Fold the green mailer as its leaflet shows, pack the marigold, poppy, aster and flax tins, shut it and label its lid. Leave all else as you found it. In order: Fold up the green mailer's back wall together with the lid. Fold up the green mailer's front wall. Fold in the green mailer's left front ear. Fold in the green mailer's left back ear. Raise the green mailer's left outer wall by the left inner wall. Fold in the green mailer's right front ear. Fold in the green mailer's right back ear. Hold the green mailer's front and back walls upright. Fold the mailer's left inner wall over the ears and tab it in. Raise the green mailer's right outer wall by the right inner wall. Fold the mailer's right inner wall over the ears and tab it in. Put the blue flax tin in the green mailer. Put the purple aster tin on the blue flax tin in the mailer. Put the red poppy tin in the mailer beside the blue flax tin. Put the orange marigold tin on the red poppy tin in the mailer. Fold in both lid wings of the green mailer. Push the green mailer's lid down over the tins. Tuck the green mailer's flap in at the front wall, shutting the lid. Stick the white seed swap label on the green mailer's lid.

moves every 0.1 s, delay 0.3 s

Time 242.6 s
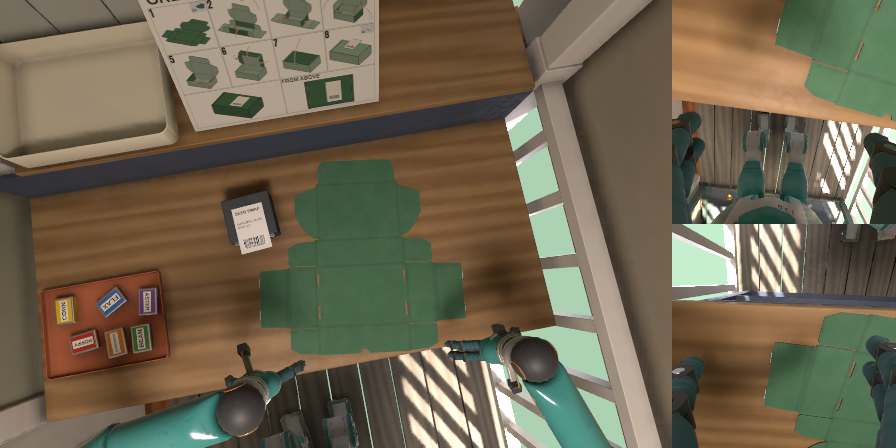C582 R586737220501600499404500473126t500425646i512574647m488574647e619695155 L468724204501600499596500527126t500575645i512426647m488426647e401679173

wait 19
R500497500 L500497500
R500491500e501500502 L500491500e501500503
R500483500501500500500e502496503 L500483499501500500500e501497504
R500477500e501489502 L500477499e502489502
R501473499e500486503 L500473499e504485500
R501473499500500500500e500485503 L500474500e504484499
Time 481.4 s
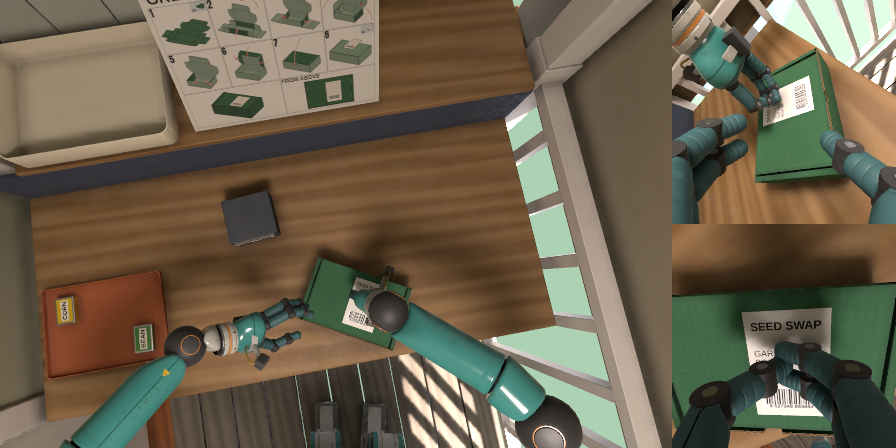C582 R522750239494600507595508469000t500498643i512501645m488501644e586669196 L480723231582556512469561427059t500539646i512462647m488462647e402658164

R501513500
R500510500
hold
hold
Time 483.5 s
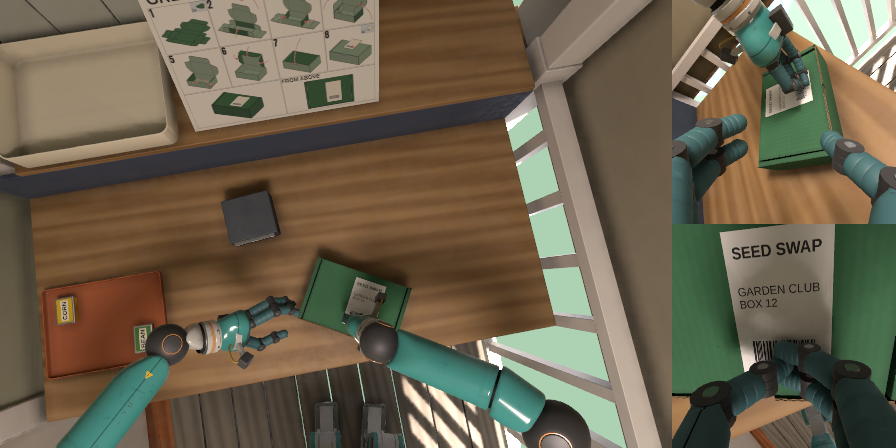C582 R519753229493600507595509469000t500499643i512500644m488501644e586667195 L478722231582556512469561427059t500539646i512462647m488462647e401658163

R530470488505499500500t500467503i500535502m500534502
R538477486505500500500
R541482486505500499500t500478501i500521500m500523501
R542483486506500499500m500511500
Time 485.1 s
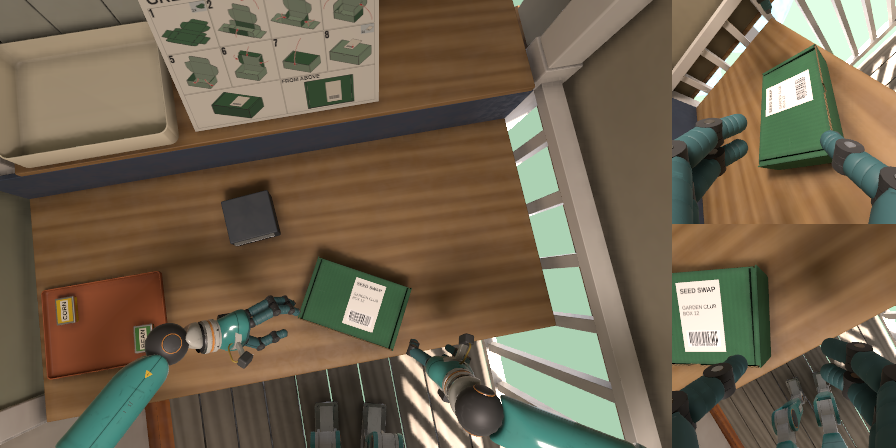C582 R555727217494597524595513472060t500461646i512538647m488538647e624646174 L478722232582556512469561427059t500539646i512462647m488462647e401658162

hold
hold
hold
hold
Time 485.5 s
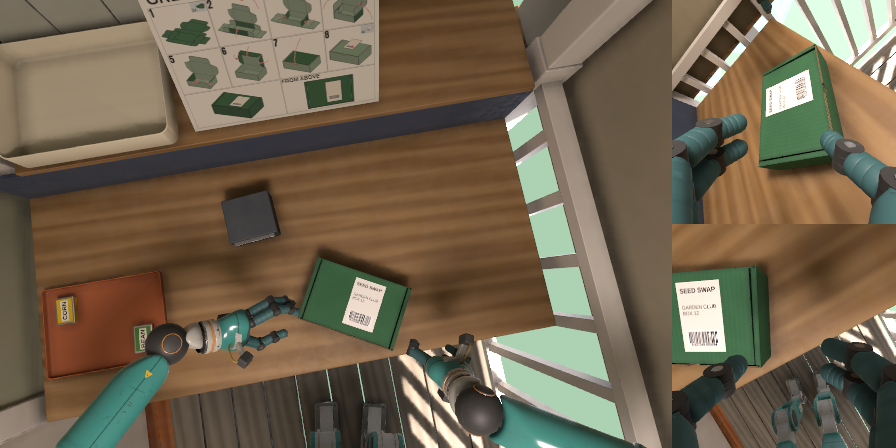C582 R555727217494597524595513472060t500461646i512538647m488538647e624646174 L478722232582556512469561427059t500539646i512462647m488462647e401658163

hold
hold
hold
hold
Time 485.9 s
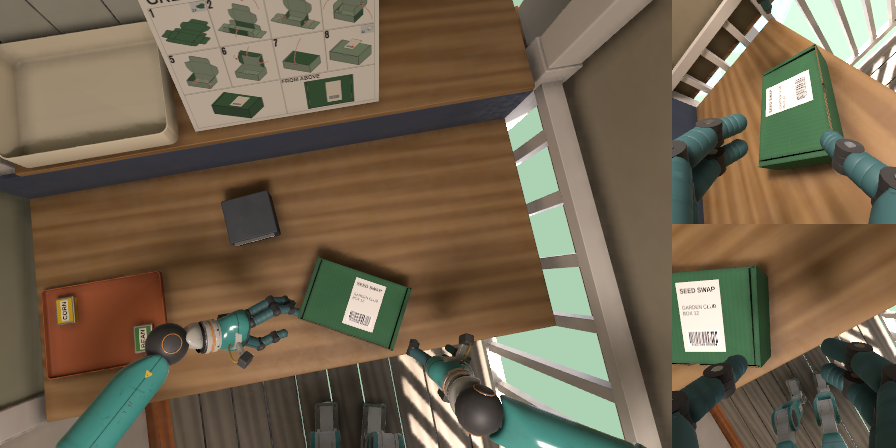C582 R555727217494597524595513472060t500461646i512538647m488538647e624646174 L478722232582556512469561427059t500539646i512462647m488462647e401658163

done
